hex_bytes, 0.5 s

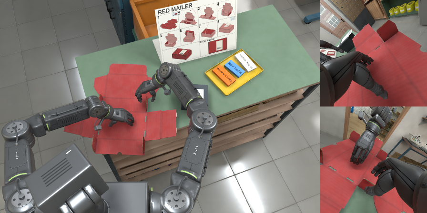R -37 1157 603, -1 98 -21, -100 -1 2, 40, tips 12 13 105, 18 65 105, 4 65 105, -10 67 103, -23 68 92. L -152 1216 504, -4 100 -1, -99 -4 -11, 81, tips 13 11 103, 18 -89 104, 3 -89 105, -11 -90 103, -24 -88 86. Base. Camera 1246, 2 90 44, 100 -2 0

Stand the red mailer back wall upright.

7AE7F398E800800800AF97FA8668068007A97FE8007928008017818027FE7898007FC7F08E0800800800000800800800800800800800800800800800800800800800800800800
